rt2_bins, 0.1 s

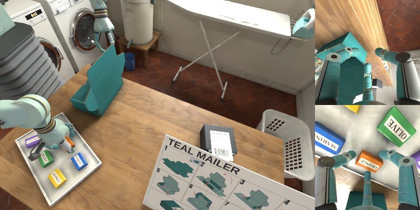R 522 -323 849, 0 0 -100, -85 53 0, 60, tips 0 -38 147, 33 19 147, -33 19 147. L 545 162 951, 17 -33 -93, 17 94 -30, 39, tips 0 27 147, 23 -14 146, -24 -13 146. Base. Camera 894 -504 1466, -6 58 -81, 98 17 5

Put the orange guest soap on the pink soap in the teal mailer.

0 128 128 128 128 128 128 162 128 130 128 127 127 128 130 127 128 128 128 128 128 128 128 186 128 128 128 128 128 128 128 128 128 128 128 128
